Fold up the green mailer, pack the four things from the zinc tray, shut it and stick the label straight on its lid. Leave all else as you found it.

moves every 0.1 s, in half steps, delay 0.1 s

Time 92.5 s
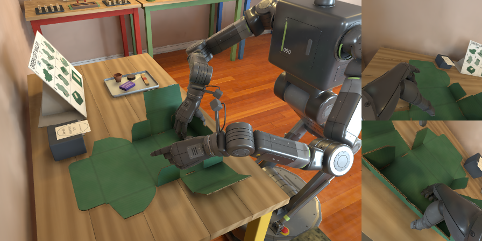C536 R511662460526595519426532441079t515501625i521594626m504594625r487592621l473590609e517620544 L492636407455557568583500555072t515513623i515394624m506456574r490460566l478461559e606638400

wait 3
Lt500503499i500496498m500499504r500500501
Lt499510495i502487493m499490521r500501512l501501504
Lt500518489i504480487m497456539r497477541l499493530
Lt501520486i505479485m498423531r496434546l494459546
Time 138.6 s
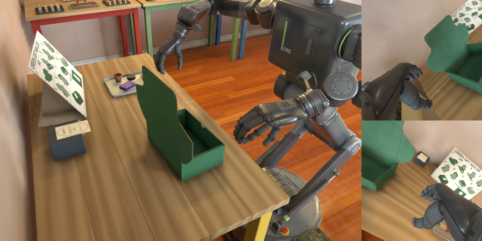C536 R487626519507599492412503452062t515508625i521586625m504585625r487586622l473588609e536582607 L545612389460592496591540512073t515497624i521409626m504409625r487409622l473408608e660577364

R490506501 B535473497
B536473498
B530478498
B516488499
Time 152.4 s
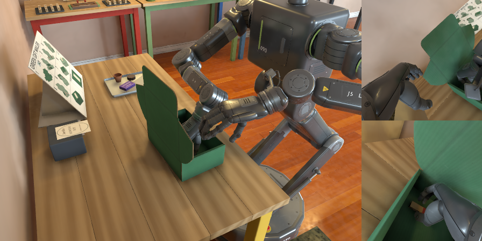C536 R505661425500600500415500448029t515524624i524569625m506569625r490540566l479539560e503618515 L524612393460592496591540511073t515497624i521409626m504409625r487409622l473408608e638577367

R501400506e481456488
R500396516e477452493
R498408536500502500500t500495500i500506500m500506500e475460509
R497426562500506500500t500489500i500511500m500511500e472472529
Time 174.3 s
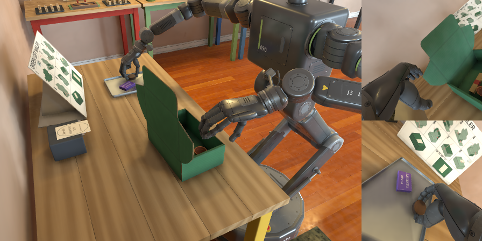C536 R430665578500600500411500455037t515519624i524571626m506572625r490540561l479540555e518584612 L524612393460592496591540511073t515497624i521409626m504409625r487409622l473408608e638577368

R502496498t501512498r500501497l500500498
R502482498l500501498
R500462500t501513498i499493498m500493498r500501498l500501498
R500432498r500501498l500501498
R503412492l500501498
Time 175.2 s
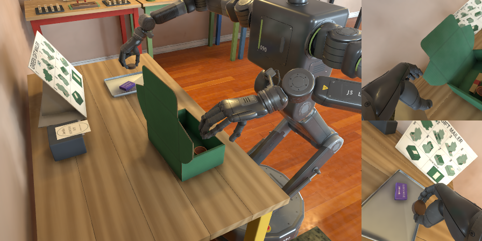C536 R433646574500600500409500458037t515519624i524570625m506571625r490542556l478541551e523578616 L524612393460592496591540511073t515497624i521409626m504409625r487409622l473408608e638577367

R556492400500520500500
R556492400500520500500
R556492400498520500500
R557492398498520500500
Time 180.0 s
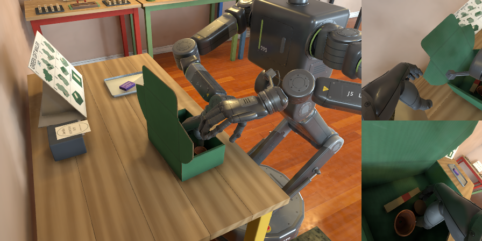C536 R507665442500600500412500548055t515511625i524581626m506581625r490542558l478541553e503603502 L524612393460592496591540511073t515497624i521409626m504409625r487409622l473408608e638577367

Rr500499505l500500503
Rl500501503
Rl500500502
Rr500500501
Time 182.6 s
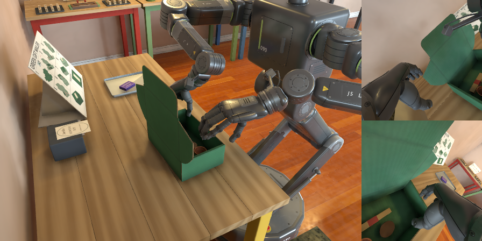C536 R495637460500600500412500548064t515508625i524586626m506586625r490540566l479539559e490570516 L524612393460592496591540511073t515497624i521409626m504409625r487409622l473408608e638577367

R434504597
R434502597500502500500
R434502597500502500500
R436502595500502500500e498490602
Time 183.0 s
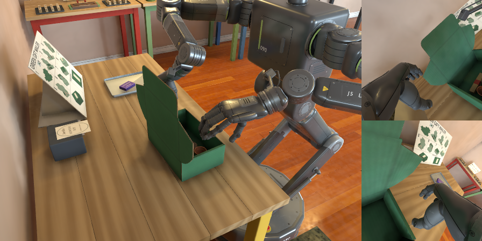C536 R481638480500600500413500549064t515507625i524586626m506586625r490540566l479539559e485569538 L524612393460592496591540511073t515497624i521409626m504409625r487409622l473408608e638577367

R436502595500502500500e506488601
R436502595500504500500e512492602
R434502597e517500597
R436506597e521502593
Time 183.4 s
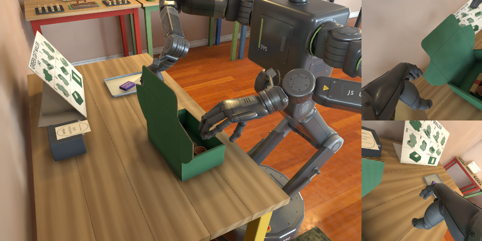C536 R468639499500600500414500551064t515507625i524586626m506586625r490540566l479539559e486567559 L524612393460592496591540511073t515497624i521409626m504409625r487409622l473408608e639576368

R434502597e526504588
R434498595500502502500e530502584
R436504597e531504574
R434502597
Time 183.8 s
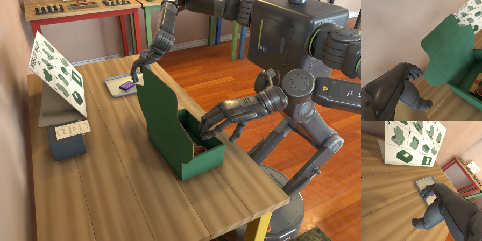C536 R455640518500600500415500552064t515507625i524586626m506586625r490540566l479539559e491568577 L524612393460592496591540511073t515497624i521409626m504409625r487409622l473408608e638577367

R434500595500502500500
R434504597
R434502595500504502500
R436504593e524504535
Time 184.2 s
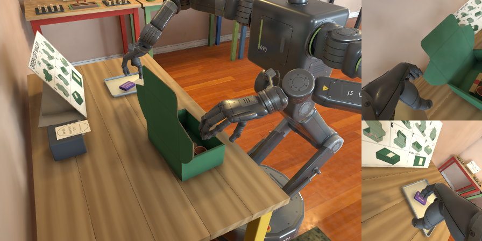C536 R441641538501600500415501553064t515507625i524586626m506586625r490540566l479539559e497570590 L524612393460592496591540511073t515497624i521409626m504409625r487409622l473408608e638577367

R444512584
R453524569
R473548543
R488562519
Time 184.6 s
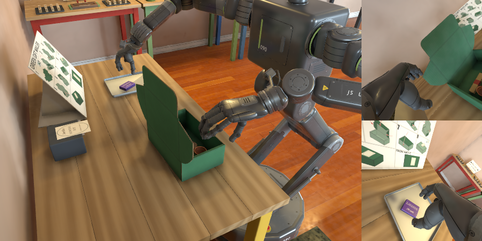C536 R430644553500600499416500554064t515507625i524586626m506586625r490540566l479539559e502571597 L524612393460592496591540511073t515497624i521409626m504409625r487409622l473408608e638577368

R498546504
hold
R500498498
hold
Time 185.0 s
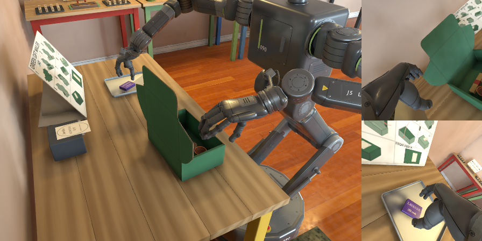C536 R429652555500600500416500554064t515507625i524586626m506586625r490540566l479539559e501574596 L524612393461592496591540511073t515497624i521409626m504409625r487409622l473408608e638577368

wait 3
R502498498
hold
R500498498
hold
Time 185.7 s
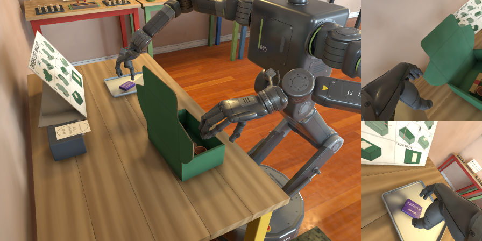C536 R430652554500600500416500554064t515507625i524586626m506586625r490540566l479539559e501574596 L524612393461592496591540511073t515497624i521409626m504409625r487409622l473408608e638577368

hold
hold
R500526502500504500500
R500550502500506500500
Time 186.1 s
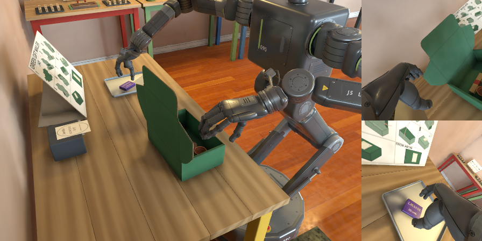C536 R429652554500600500416500554064t515507625i524586626m506586625r490540566l479539559e501574595 L524612393461592496591540511073t515497624i521409626m504409625r487409622l473408608e638577368

R502558502e485512478
R500546502t500502500i500499500m500497500e488508482
R500528500t500504500i500497500m500495500e490510487
R502516500m500495500
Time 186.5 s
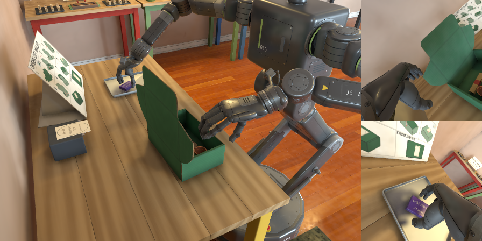C536 R429663555500600500417500556062t515508625i524586626m506585625r490540566l479539559e498576592 L524612393461592496591540511073t515497624i521409626m504409625r487409622l473408608e638577368

R502506500t500504500i500497500m500495500
Rt500504500i500496500m500495500
Rt500504500i500496500m500495500
Rt500504500i500496500m500495500
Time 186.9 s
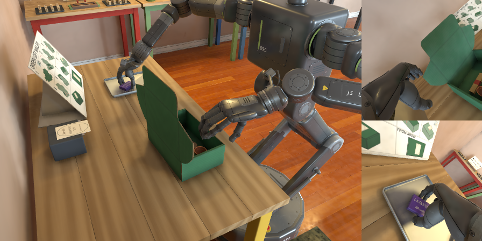C536 R429665555500600500417500556052t515513625i524581626m506579625r490540566l479539559e498578591 L524612393460592496591540511073t515497624i521409626m504409625r487409622l473408608e638577367

Rt500504500i500495500m500495500
Rt500504500i500494500m500495500
Rt499500500i500494500m500499500
Rt500499500i500494500
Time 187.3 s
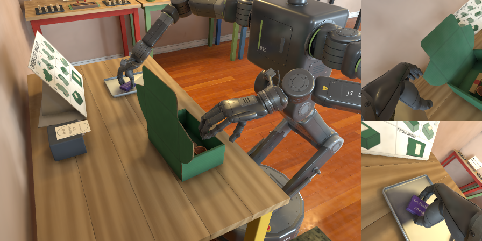C536 R429665555500600500417500556044t515516625i524575626m506574626r490540566l479539559e498578591 L524612393461592496591540511073t515497624i521409626m504409625r487409622l473408608e638577367

Rt500501499i500498499m500499499
Rt501508499i500497499m500496499r500500499
Rt501515498i499496499m500494498r500500497l500500497
Rt501517498i499493499m500492498
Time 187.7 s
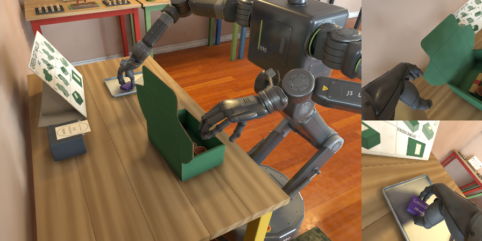C536 R429665555500600500417500556043t515516624i524573625m506573625r490540566l479539559e498578591 L524612393461592496591540511073t515497624i521409626m504409625r487409622l473408608e638577367

Rr500500497
Ri499492499r500500497l501501498
Rl501501498
Rr500500497l501501498
Rr500500497l500500498
R500488500
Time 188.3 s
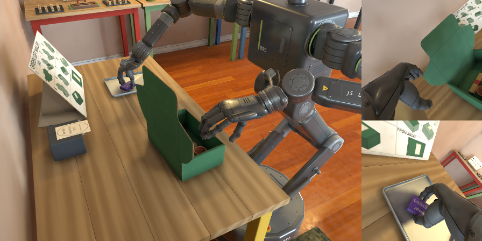C536 R429665555500600500417500556041t515517625i524573626m507573625r490540561l479540555e498578591 L524612393461592496591540511073t515497624i521409626m504409625r487409622l473408608e638577367

R500472500r500501497l500500498
R500446498
R502420498
R510414485500496500500r499501499l500501499
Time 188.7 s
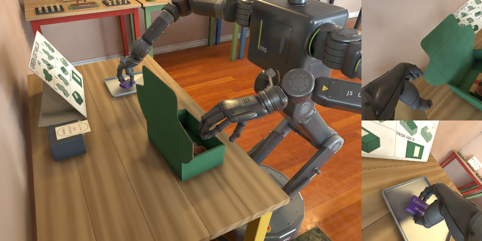C536 R429660555500600500417500556041t515517625i524573626m507573625r490541558l479541552e499576593 L524612393461592496591540511073t515497624i521409626m504409625r487409622l473408608e638577367

R522426466502490500500
R537448442502482500500e500478498
R550470421500474498500r500501499
R558484406500470498500
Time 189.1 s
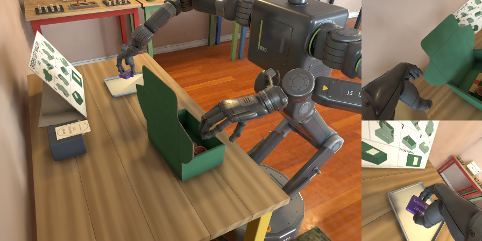C536 R433645548499600500414499550041t515517625i524573626m507573625r490542557l478542552e501572596 L524612393461592496591540511073t515497624i521409626m504409625r487409622l473408608e638577368

R562492403500468500500
R562488401500468500500e480492469
R562490405500468500500e478488465
R562490403498468500500e477488461
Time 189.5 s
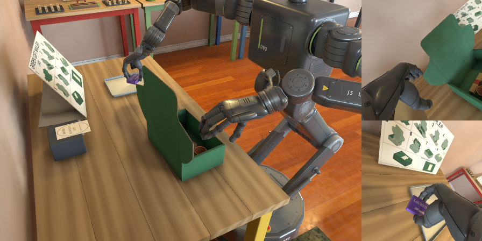C536 R445643529500600501405499531041t515517625i524573626m507573625r490542556l478542551e498570592 L524612393461592496591540511073t515497624i521409626m504409625r487409622l473408608e638577368

R562488405498470500500e475490455
R562488403500468498500e472490444
R562490403500468498500e473492442
R562490403500468498500e474492434
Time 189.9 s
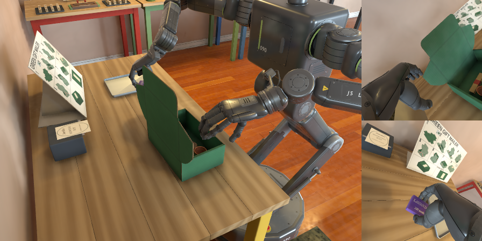C536 R458641510500600500400500509041t515517625i524573626m507573625r490542556l478542551e493568582 L524612393461592496591540511073t515497624i521409626m504409625r487409622l473408608e638577367

R562490405498468500500e476492431
R562488403498468500500
R560490404500468500500
R560488404500470500500e484492419
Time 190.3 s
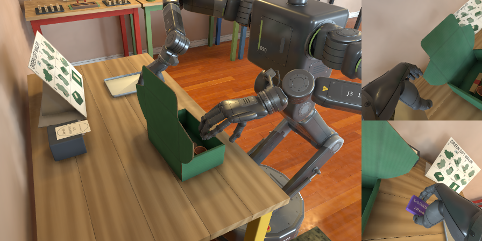C536 R470639490500600500401500487041t515517625i524573626m507573625r490542556l478542551e488566568 L524613393461592496591540511073t515497624i521409626m504409625r487409622l473408608e638578367

R562490405498468500500e487492420
R562488405498468500500e491494420
R560490406500468500500e496496417
R557494410500470500500e500498419
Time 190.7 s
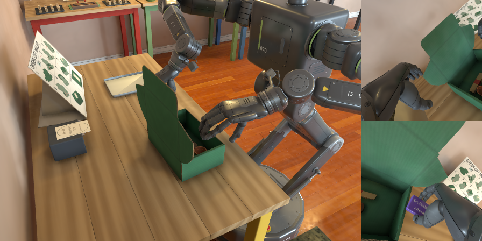C536 R482637470500600500406500465041t515517625i524573626m507573625r490542556l478542551e485565552 L524613393461592496591540511073t515497624i521409626m504409625r487409622l473408608e638578367

R552508422498474498500e503508428
R539514444498482498500e502512448
R517508474498492500500e501508476
Re501498494
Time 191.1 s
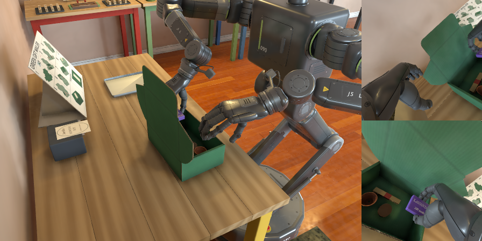C536 R493638453500600501414501449041t515517625i524573626m507573625r490542556l478542551e485566537 L524613393461592496591540511073t515497624i521409626m504409625r487409622l473408608e638577367

hold
hold
hold
hold
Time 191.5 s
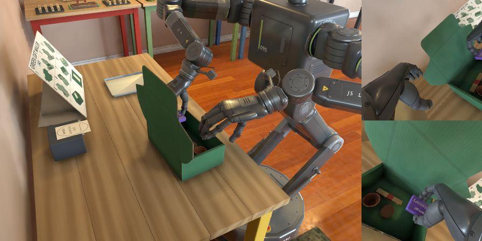C536 R493639452500600500415500448041t515517625i524573626m507573625r490542556l478542551e485566536 L524612393461592496591540511073t515497624i521409626m504409625r487409622l473408608e638577367

hold
R500498504
hold
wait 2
R502532502
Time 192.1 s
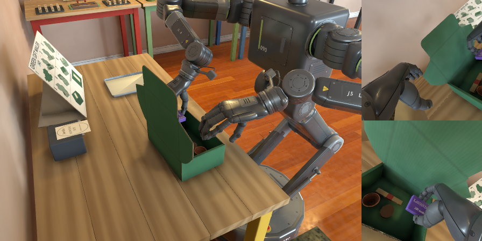C536 R493639453500600500415500448041t515517625i524573626m507573625r490542556l478542551e485566536 L524612393461592496591540511073t515497624i521409626m504409625r487409622l473408608e638577367

R500566502
R500588504
R500586502e502556484
R500578502e502546486
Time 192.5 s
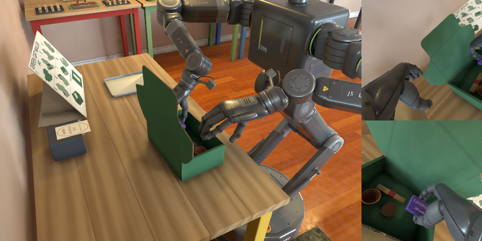C536 R493649453500600500415500448041t515517625i524573626m507573625r490542556l478542551e485573535 L524612393461592496591540511073t515497624i521409626m504409625r487409622l473408608e638577367

R502560502
R500544502
R500528502t501512498i500494499m499494498
R500514502500498500500t500504500i500498500m500498500
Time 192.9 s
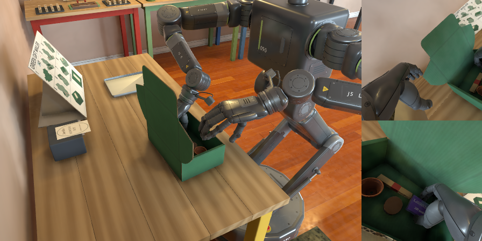C536 R493663453500600500415500448041t515517625i524573626m507573625r490542556l478542551e485582532 L524612393460592496591540511073t515497624i521409626m504409625r487409622l473408608e638577367

Rt500499500i500501500m500501500
Rt500499500i500502500
Rt500499500i500502500m500502500
Rt500498500i500503500m500503500
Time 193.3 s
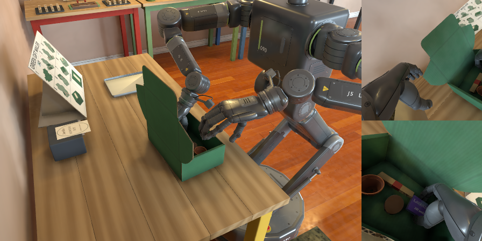C536 R493665453500600500415500447045t515515625i524575626m506575625r490542556l478542551e486583532 L524612393460592496591540511073t515497624i521409626m504409625r487409622l473408608e638577367

Rt500495500i500507500m500506500r500499501l500499501
Rt500494500i500508500m500508500r500497503l500498504
R502498502t500497500r500498506l500499503
Rl501498504
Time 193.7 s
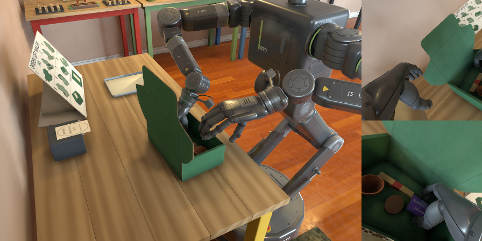C536 R493665453500600500415500447056t515510625i524582626m506581625r490540558l478540554e486583532 L524612393461592496591540511073t515497624i521409626m504409625r487409622l473408608e638577367

Rl501499504
Rr500500502l501499504
Rr500500502
Rr500500502
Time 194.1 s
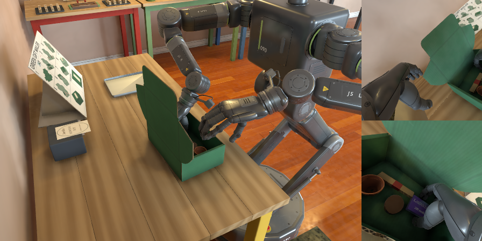C536 R493665453500600500415500447058t515510625i524583626m506583625r490540563l479539558e486583532 L524612393461592496591540511073t515497624i521409626m504409625r487409622l473408608e638577367

Rr500500502l500500501
Rr500500502
Lt505497501i500497499m500499500
Lt529482500i501486497m500490500r500496500
Lt552456488i503467487m500468497r499485499l498495498
Lt552433469i504460481m500455489r497465491l493482490
